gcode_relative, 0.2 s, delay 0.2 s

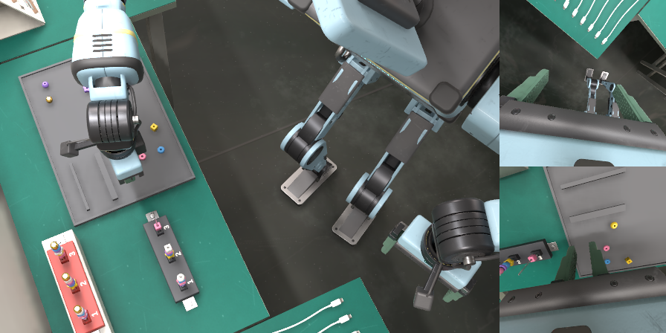R 569 -251 884, 1 0 -100, -42 -91 0, 23. L 426 284 1056, 0 0 -100, 0 -100 0, 110. Base. Camera 833 216 2099, -32 -22 -92, -64 76 4

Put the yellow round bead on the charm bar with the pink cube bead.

T1 G91 G1 X-6.4 Y-19.4 Z-16.0
